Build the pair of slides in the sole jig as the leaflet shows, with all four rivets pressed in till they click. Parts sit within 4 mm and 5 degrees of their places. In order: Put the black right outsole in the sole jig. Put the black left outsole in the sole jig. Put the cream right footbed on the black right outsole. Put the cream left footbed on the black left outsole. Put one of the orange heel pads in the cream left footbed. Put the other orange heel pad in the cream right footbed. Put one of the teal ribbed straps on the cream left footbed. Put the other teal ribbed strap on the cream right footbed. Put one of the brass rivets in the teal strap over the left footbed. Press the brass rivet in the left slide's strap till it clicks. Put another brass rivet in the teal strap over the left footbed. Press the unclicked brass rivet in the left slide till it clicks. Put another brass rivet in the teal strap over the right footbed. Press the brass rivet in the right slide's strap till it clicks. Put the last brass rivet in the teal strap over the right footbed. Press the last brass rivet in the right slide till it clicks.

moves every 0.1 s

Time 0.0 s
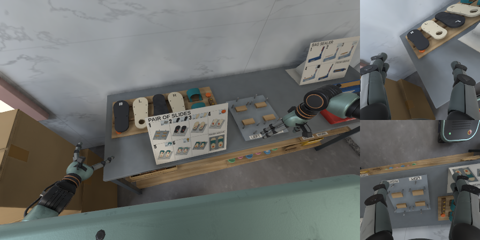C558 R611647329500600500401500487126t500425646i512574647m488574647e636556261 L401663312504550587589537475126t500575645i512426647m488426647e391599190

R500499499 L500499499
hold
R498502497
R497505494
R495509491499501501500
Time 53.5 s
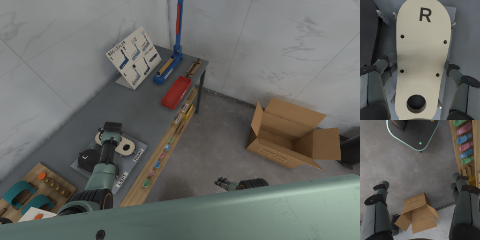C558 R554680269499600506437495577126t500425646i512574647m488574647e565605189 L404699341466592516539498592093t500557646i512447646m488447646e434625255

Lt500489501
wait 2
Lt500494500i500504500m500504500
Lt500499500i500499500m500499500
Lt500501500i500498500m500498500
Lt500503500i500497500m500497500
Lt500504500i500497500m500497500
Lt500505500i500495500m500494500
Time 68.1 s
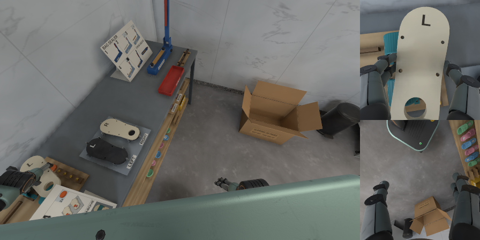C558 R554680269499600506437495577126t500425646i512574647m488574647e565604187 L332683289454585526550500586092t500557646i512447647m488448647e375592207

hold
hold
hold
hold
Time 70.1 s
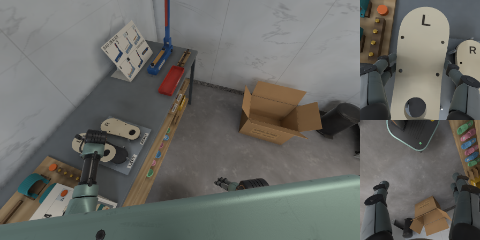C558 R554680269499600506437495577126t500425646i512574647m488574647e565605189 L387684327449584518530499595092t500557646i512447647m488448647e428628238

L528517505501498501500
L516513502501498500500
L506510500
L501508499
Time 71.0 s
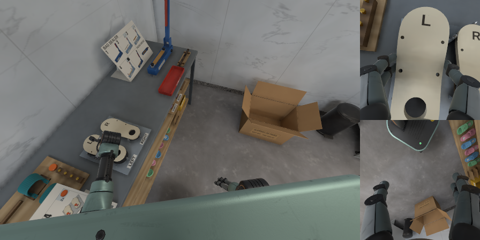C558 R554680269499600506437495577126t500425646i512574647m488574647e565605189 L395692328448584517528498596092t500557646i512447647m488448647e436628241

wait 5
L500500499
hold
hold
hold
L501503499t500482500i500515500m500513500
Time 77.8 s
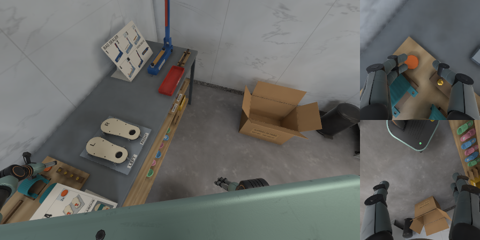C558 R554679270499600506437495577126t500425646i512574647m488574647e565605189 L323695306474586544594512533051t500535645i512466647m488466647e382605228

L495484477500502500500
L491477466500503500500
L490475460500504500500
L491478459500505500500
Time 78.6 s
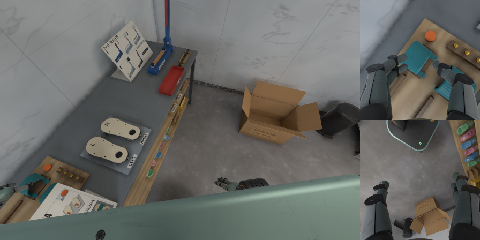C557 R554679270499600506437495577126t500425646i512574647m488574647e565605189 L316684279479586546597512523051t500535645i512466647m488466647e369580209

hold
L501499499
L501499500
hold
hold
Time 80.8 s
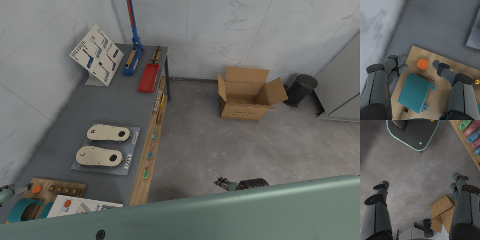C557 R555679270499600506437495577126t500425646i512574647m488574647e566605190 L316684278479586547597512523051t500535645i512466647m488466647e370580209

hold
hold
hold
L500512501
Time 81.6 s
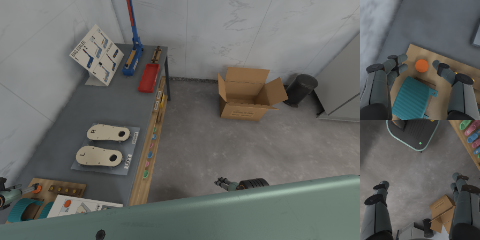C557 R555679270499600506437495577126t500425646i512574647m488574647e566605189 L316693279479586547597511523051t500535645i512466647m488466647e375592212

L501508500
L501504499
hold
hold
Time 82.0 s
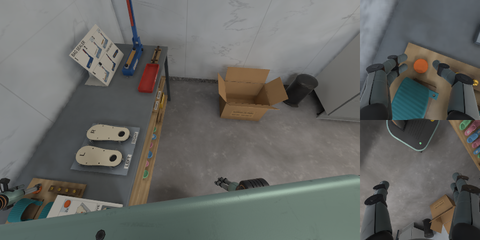C557 R554680270499600506437495577126t500425646i512574647m488574647e566605189 L316695279479586547597512523051t500535645i512466647m488466647e376595213

hold
hold
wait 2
L500509499
L500518499
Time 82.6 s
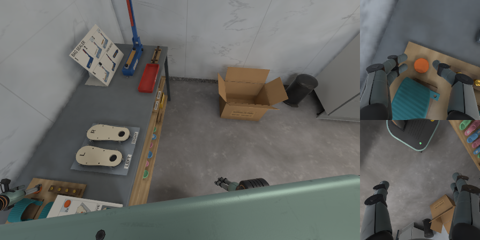C557 R554679270499600506437495577126t500425646i512574647m488574647e566605189 L315698279479586547597512523051t500535645i512466647m488466647e377596214

L501521500500500499500
L501517501
L501510501
hold
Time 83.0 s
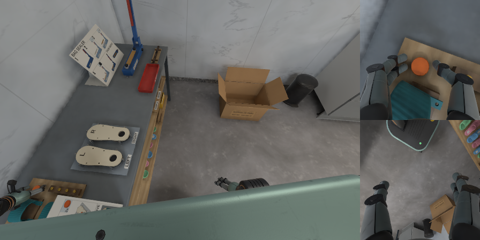C557 R554680270499600506437495577126t500425646i512574647m488574647e565605189 L315704279480586547597510522051t500534645i512466647m488466647e381603222

Lt500496500i500504500m500504500
Lt500489500i500512500m500512500
Lt500488500i500512500m500512500
Lt500499500i500501500m500501500
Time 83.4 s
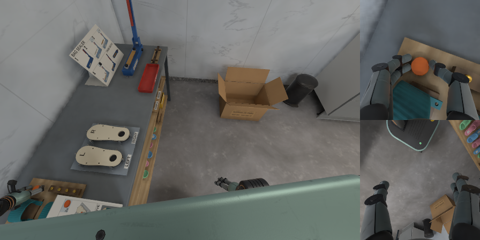C557 R554680270499600506437495577126t500425646i512574647m488574647e565605189 L315704279480586547597510523034t500526646i512476647m488474647e381603222

Lt500497499i500502499m500503499
Lt500493498i500504498m500506498
L501500499t500490498i500508498m500509498
hold
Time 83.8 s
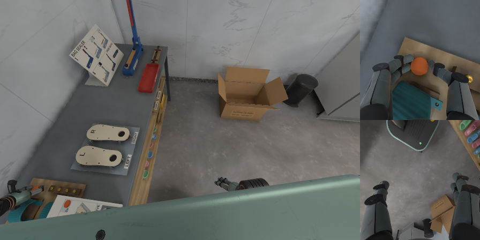C557 R554680270499600506437495577126t500425646i512574647m488574647e565605189 L315704279479586547597511522030t500524645i512480645m488473646e381603222

Lt500491498i500505499m500511498
Li500504499m500512497
Lm500513497
L500498499t500491498
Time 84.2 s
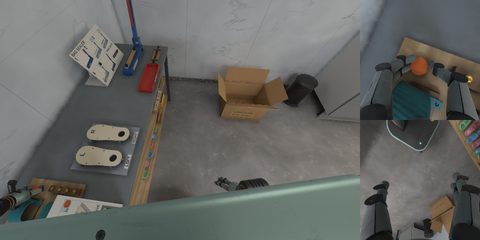C557 R554680270499600506437495577126t500425646i512574647m488574647e565605189 L315704279479586547597511522028t500524645i512484644m488473646e381603222

L500491499
L500482500t500493498i500500501m500512498
L504472503500499500500t500496499i500497501m500509498
L509466507500498500500t500497499i500496501
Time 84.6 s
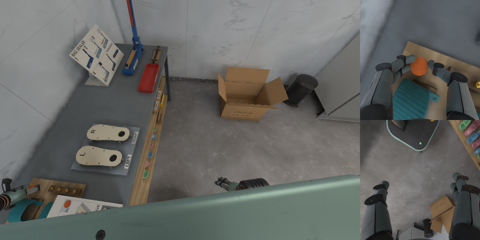C557 R554679270499600506437495577126t500425646i512574647m488574647e566605189 L316696280479586546597511524029t500524645i512483645m488473647e378598215

L515466511500497500500m500509498
L520469513500497500500
L522472514500497500500m500507499
L523478513500497499500
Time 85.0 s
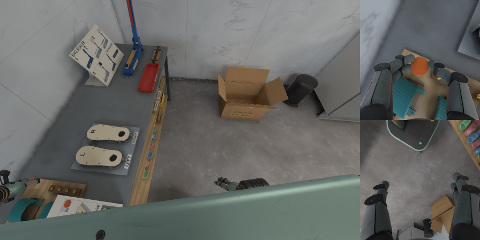C557 R554680270499600506437495577126t500425646i512574647m488574647e566605189 L324684285476586545595512527031t500525645i512481645m488474647e370582208

L523484512501496499500
L524486512
L525486511500497500500
L532486514500496500500
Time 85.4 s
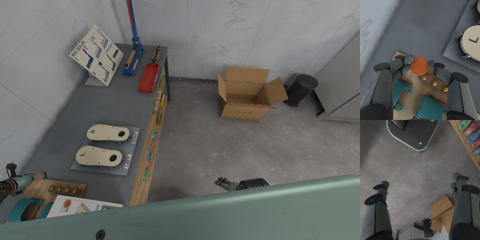C557 R554679270499600506437495577126t500425646i512574647m488574647e566605189 L334678290475586544594512531031t500525645i512481645m488474647e366574210

L541486518500495500500
L546487521500494500500
L549489522500494499500
L551493522500495499500
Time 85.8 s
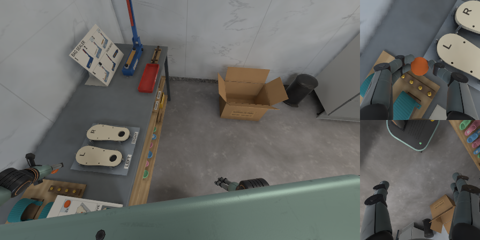C557 R554679270499600506437495577126t500425646i512574647m488574647e566605189 L350674297472586543592511538031t500525645i512481645m488474647e368577209

L552496521500495500500
L552499520501495500500
L551502520501495500500
L552506520500495500500
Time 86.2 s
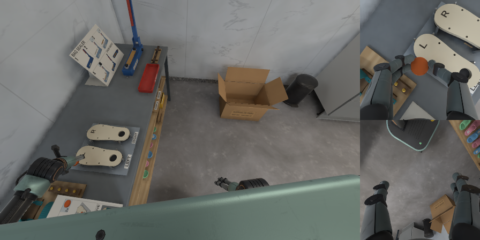C557 R554679270499600506437495577126t500425646i512574647m488574647e565605189 L374674307469586541588511546031t500525645i512481645m488474647e385602206

L554508520500495500500
L553511519500495500500
L551515517500495500500
L549520514500496500500
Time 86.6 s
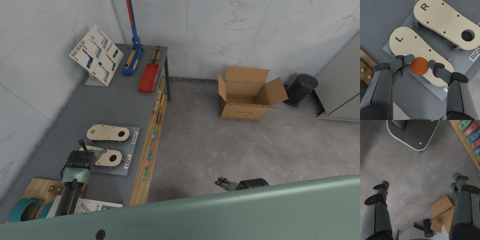C557 R554680270499600506437495577126t500425646i512574647m488574647e565605189 L395680315466586538585511552031t500525645i512481645m488474647e416623212

L544522511500497500500
L531520508500498500500
L518515504500498500500
L508511501
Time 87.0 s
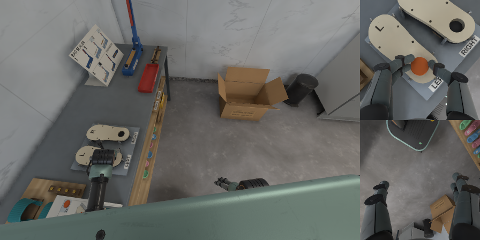C558 R554680270499600506437495577126t500425646i512574647m488574647e565605189 L406687318464586537583511555031t500525645i512481645m488474647e436628218

L502509499
L499506499
hold
hold
L501499500
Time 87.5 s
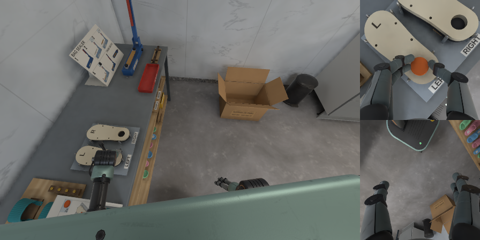C557 R554680270499600506437495577126t500425646i512574647m488574647e565605189 L406690318464586537583511555031t500525645i512481645m488474647e437628218

hold
L500499500
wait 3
L499500500
hold
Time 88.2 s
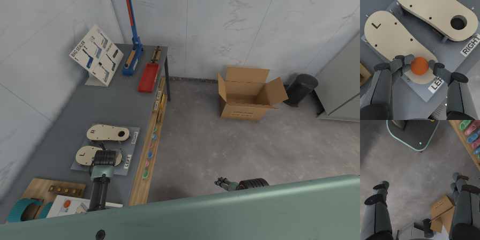C557 R554680270499600506437495577126t500425646i512574647m488574647e565605189 L406690318464586537583511555031t500525645i512481645m488474647e437628218

hold
hold
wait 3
L500503499
L501506499
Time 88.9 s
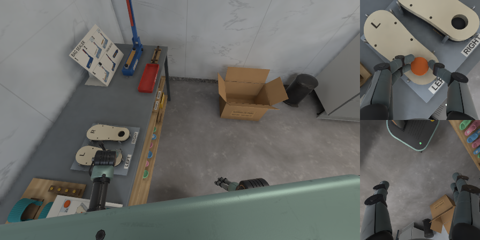C557 R554680270499600506437495577126t500425646i512574647m488574647e565605189 L406691318464586537583511555031t500525645i512481645m488474647e437628218

L501507500
L501506500
L500506500
L500505500
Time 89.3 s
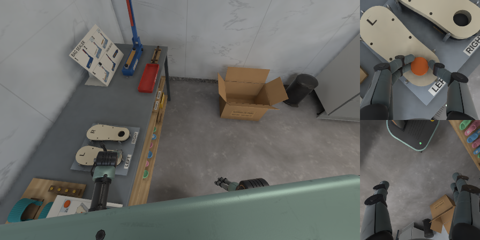C557 R554680270499600506437495577126t500425646i512574647m488574647e565605189 L406694318464586537583511555031t500525645i512481645m488474647e437628219

L500503500
Lt500495499m500508498
Lt500494499i500501500m500509498
Lt500493498i500502500m500510498
Lt500492497i500503499m500511497
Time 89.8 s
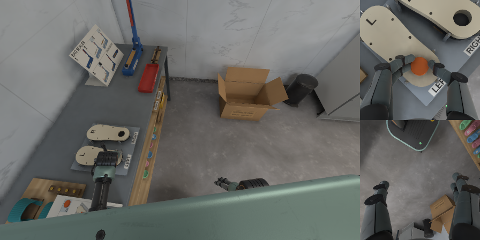C557 R554680270499600506437495577126t500425646i512574647m488574647e565605189 L406694318464586537583511555030t500525645i512482645m488474647e437628219

Lt500491497i500503499m500512497
Lt500490497i500503499
hold
Lt500493498m500509498
Lt500498499i500499500m500503499
Lt500501500i500498500m500499500
Lt500502500i500496500m500498500
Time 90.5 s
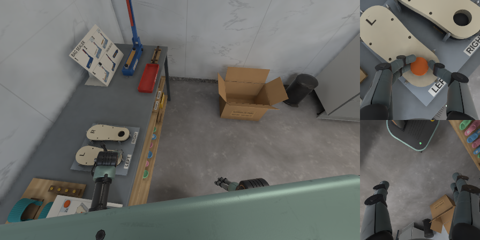C557 R554680270499600506437495577126t500425646i512574647m488574647e565605189 L406694318464586537583511555029t500525645i512484644m488473647e437628219

Lt500504500i500495500m500497500
Lt500505500i500495500m500496500
Lt500508500i500490501m500494500
L500501499t500508501i500490502
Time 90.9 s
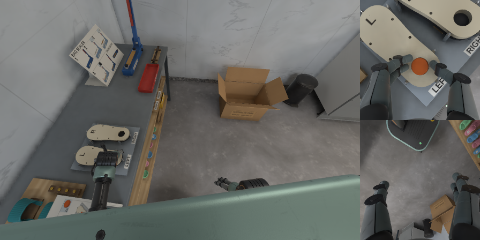C557 R554680270499600506437495577126t500425646i512574647m488574647e565605189 L406694318464586537583511555040t500529644i512476645m488468647e437628219

Lt500508501
Lt500507501m500501500
L500500499t500506501i500498501m500502500
L499495498t500505501
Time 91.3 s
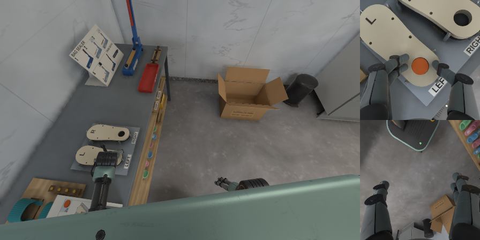C557 R554680270499600506437495577126t500425646i512574647m488574647e565605189 L406694318465586537583511555048t500534645i512470647m488468647e437628219

L496491496i500499500m500502500
L491492493t500499501
L486496489t500496500
L485500488
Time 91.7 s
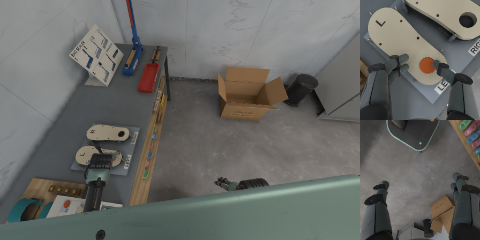C557 R554680270499600506437495577126t500425646i512574647m488574647e565605189 L402691314464586537583511555048t500534646i512469646m488469647e433627216

L487503489
L493506494
L498507498
hold
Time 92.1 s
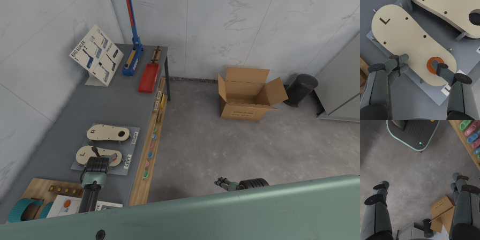C557 R554680270499600506437495577126t500425646i512574647m488574647e565605189 L399693312465586537583511555045t500532645i512469646m488469647e429627214

L500503499
hold
hold
hold
L494493499499501501500t500504500i500497500m500497500
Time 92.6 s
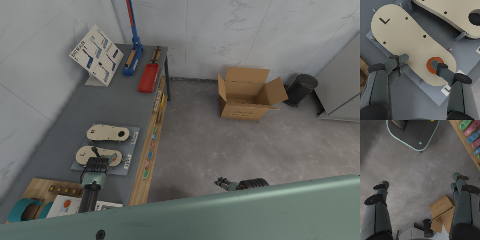C557 R554680270499600506437495577126t500425646i512574647m488574647e565605189 L399693312465586538583510555045t500532645i512469646m488469647e429626214

L485483499499502501500t500505500
L471477499500503501500t500503500i500497500
L460477497500504500500
L453478495500506500500
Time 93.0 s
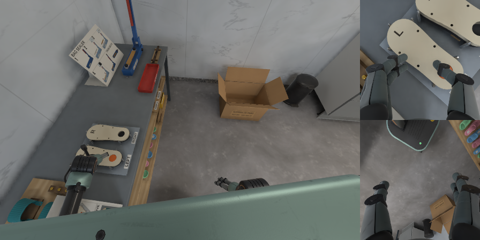C558 R554680270499600506437495577126t500425646i512574647m488574647e565605189 L388685311465586538585511551052t500536645i512467646m488466647e414622211

L452479495500507500500t500499500
L451481493500507500500
L451482492500508500500
L451484490499509500500
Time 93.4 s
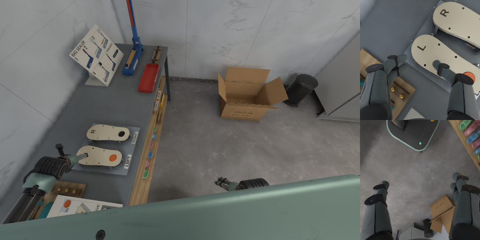C557 R554679270499600506437495577126t500425646i512574647m488574647e565605189 L371678309469586542590511543052t500535645i512466646m488466647e387605208

L452486489500510500500
L451489486500511500500
L452491485500512500500
L459493485500511500500
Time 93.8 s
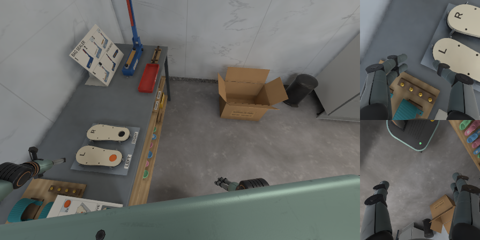C557 R554679270499600506437495577126t500425646i512574647m488574647e566605189 L348673303477586546596511527052t500535645i512466646m488466647e368580210

L465495486500511500500
L470498486500510500500
L474500486500509500500
L480502486500508500500
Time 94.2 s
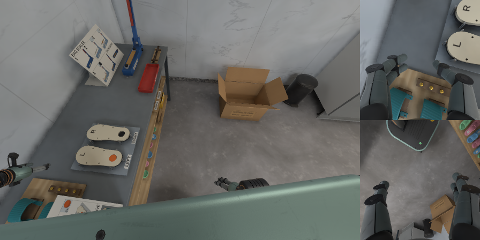C557 R554680270499600506437495577126t500425646i512574647m488574647e566605189 L334672298484586549599511512052t500535645i512466646m488466647e364569214

L482503487500508501500
L483504486500509501500
L487509482500511500500
L493515478500512500500
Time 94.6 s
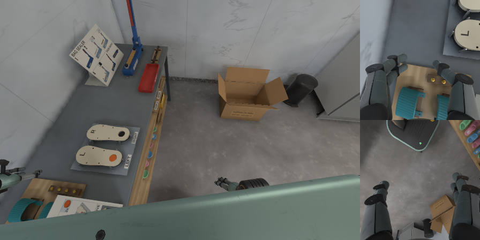C557 R554679270499600506437495577126t500425646i512574647m488574647e566605189 L327675291491586550599511499052t500535645i512466646m488466647e365572212

L501520477500512500500
L509520481500510500500
L513516487500507500500
L509508493
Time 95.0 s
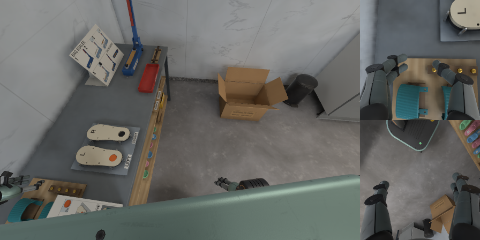C557 R554679270499600506437495577126t500425646i512574647m488574647e566605189 L329683284498586551598511486052t500535645i512466646m488466647e369580209

hold
hold
hold
hold
hold
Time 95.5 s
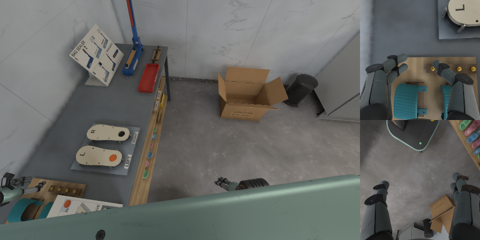C557 R554679270499600506437495577126t500425646i512574647m488574647e566605189 L330684283498586551598511485052t500535645i512466646m488466647e369580209

L502498500
hold
hold
hold
B499500502
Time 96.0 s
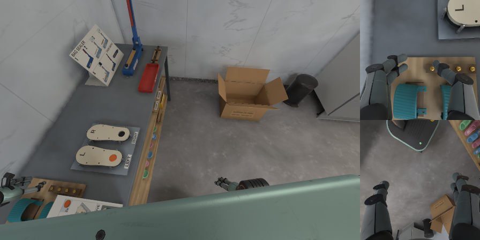C557 R554679270499600506437495577126t500425646i512574647m488574647e566605189 L330684283498586551598511485052t500535645i512466646m488466647e369580209

B496501509
B491501521
B485501533
B479501545
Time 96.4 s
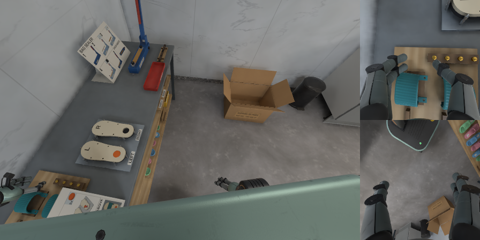C558 R554680269499600506437495577126t500425646i512574647m488574647e566605188 L330684282498586551598511485052t500535645i512466646m488466647e369580207

B475502555
B471502564
B468502570
B465502577
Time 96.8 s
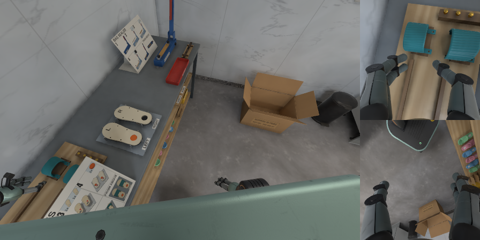C558 R555679269499600506437495577126t500425646i512574647m488574647e566605189 L330684283498586551598511485052t500535645i512466646m488466647e369580208

B465502579
B465501579
B466501578
B466501576
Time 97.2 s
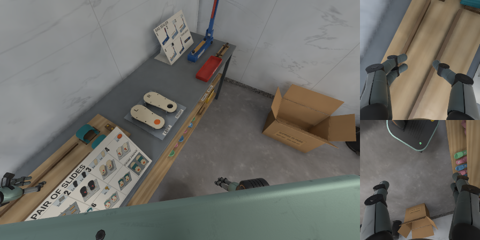C557 R555679270499600506437495577126t500425646i512574647m488574647e566605189 L330684283498586551598511485052t500535645i512466646m488466647e370580209

B469502569
B474502560
B477502553
B482501540
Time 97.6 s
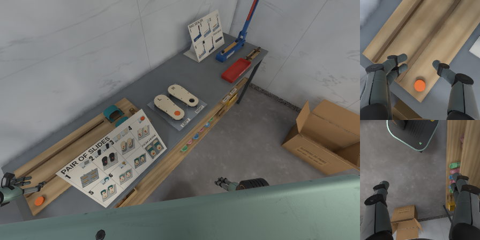C557 R555679270499600506437495577126t500425646i512574647m488574647e566605190 L330684284498586551598511485052t500535645i512466646m488466647e369580210

B487501529
B493500517
hold
hold
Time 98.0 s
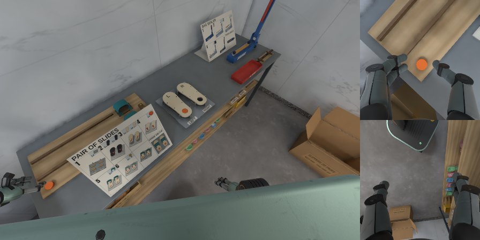C557 R554679270499600506437495577126t500425646i512574647m488574647e566605190 L330684284498586551598511485052t500535645i512466646m488466647e369580210

hold
hold
hold
hold
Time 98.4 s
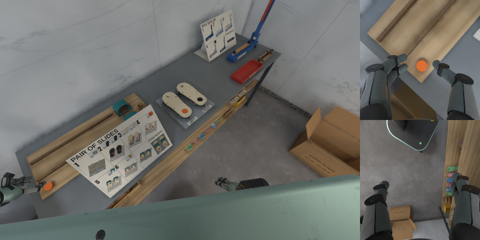C558 R554679270499600506437495577126t500425646i512574647m488574647e566605189 L330684283498586551598511485052t500535645i512466646m488466647e369580208

hold
hold
hold
L500512500500499500500
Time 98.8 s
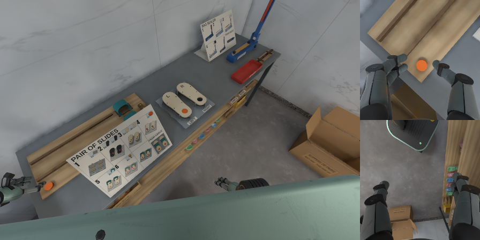C557 R554679270499600506437495577126t500425646i512574647m488574647e566605189 L330684283498586551598511485052t500535645i512466646m488466647e369580209

L500524500500498500500
L502524500
L502516500500499501500
L501511500
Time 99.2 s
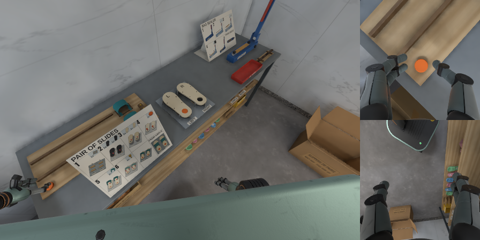C557 R554679270499600506437495577126t500425646i512574647m488574647e566605189 L330692283498586551599511487052t500535645i512466646m488466647e375592210

L501508500
L501505500
hold
hold
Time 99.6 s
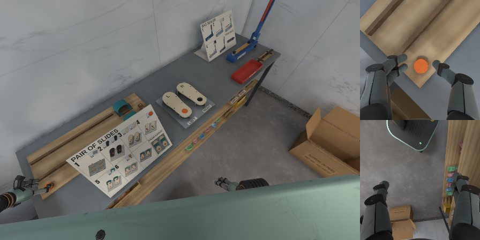C557 R554679270499600506437495577126t500425646i512574647m488574647e566605189 L330696283497586551599511487052t500535645i512466646m488466647e377595211

hold
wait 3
L500508499
L500517499
L501521500
